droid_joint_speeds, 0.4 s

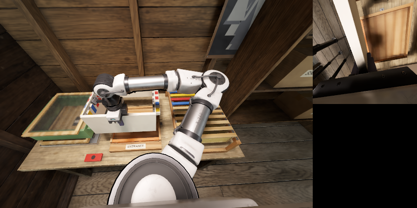R joints 42 100 -79 135 -75 90 4, 531 152 281, -1 0 -100, 100 0 -1, 14. Torso joints 682. Base. Camera 249 -4 730, 65 -4 -76, -5 -100 0

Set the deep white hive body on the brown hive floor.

[0.20, -0.23, -0.59, 0.17, -0.60, -0.23, -0.06, 1.00, 0.000, 0.000, 0.000, 0.000]
